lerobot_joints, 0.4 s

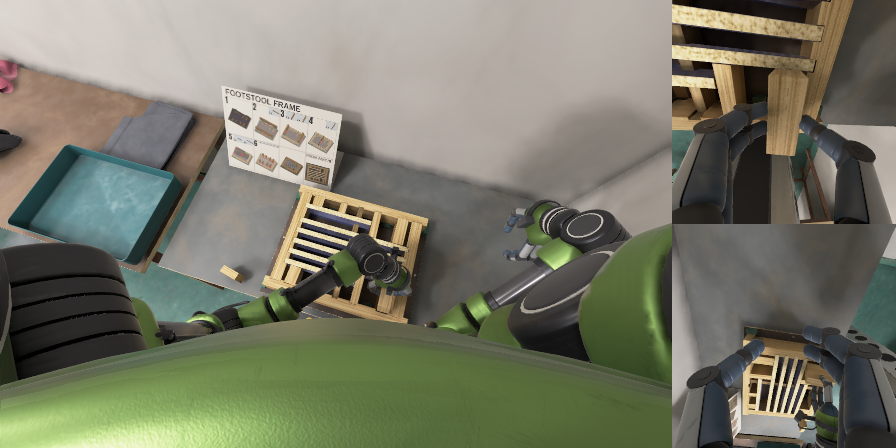R joints 53 -14 139 30 -97 141, 301 -423 1113, 0 0 -100, -100 4 0, 42, tips 0 -31 145, 12 29 147, -12 29 147. L joints -59 -7 101 38 -69 128, 209 -149 935, -13 -5 -99, -28 -96 9, 30, tips 0 24 145, 12 -23 147, -12 -23 147. Torso joints 799. Base. Head 0 69. Camera 87 -1 1778, 36 0 -93, 0 -100 0
{"right_j1.pos": 53.0, "right_j2.pos": -13.6, "right_j3.pos": 139.4, "right_j4.pos": 30.1, "right_j5.pos": -96.8, "right_j6.pos": 140.6, "right_grip.pos": 34, "right_thumb_x.pos": 0.0, "right_thumb_y.pos": -30.5, "right_thumb_z.pos": 145.3, "right_index_x.pos": 11.5, "right_index_y.pos": 28.8, "right_index_z.pos": 146.7, "right_middle_x.pos": -11.5, "right_middle_y.pos": 28.9, "right_middle_z.pos": 146.7, "left_j1.pos": -58.6, "left_j2.pos": -6.5, "left_j3.pos": 100.6, "left_j4.pos": 38.4, "left_j5.pos": -68.6, "left_j6.pos": 128.1, "left_grip.pos": 24, "left_thumb_x.pos": 0.0, "left_thumb_y.pos": 23.8, "left_thumb_z.pos": 144.7, "left_index_x.pos": 11.5, "left_index_y.pos": -23.2, "left_index_z.pos": 146.5, "left_middle_x.pos": -11.5, "left_middle_y.pos": -23.0, "left_middle_z.pos": 146.6, "t1.pos": 798.7, "forward.pos": 0.0, "left.pos": 0.0, "turn_left.pos": 0.0, "pan.pos": -0.1, "tilt.pos": 68.8}

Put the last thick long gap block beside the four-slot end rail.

{"right_j1.pos": 53.0, "right_j2.pos": -13.6, "right_j3.pos": 139.4, "right_j4.pos": 30.1, "right_j5.pos": -96.8, "right_j6.pos": 140.6, "right_grip.pos": 34, "right_thumb_x.pos": 0.0, "right_thumb_y.pos": -31.0, "right_thumb_z.pos": 145.9, "right_index_x.pos": 11.5, "right_index_y.pos": 29.0, "right_index_z.pos": 146.7, "right_middle_x.pos": -11.5, "right_middle_y.pos": 28.8, "right_middle_z.pos": 146.7, "left_j1.pos": -61.8, "left_j2.pos": -9.9, "left_j3.pos": 103.2, "left_j4.pos": 34.5, "left_j5.pos": -62.9, "left_j6.pos": 127.5, "left_grip.pos": 12, "left_thumb_x.pos": 0.0, "left_thumb_y.pos": 1.7, "left_thumb_z.pos": 136.6, "left_index_x.pos": 11.5, "left_index_y.pos": -3.3, "left_index_z.pos": 139.5, "left_middle_x.pos": -11.5, "left_middle_y.pos": -2.1, "left_middle_z.pos": 138.7, "t1.pos": 798.7, "forward.pos": 0.2, "left.pos": 0.0, "turn_left.pos": 0.0, "pan.pos": -0.1, "tilt.pos": 68.7}
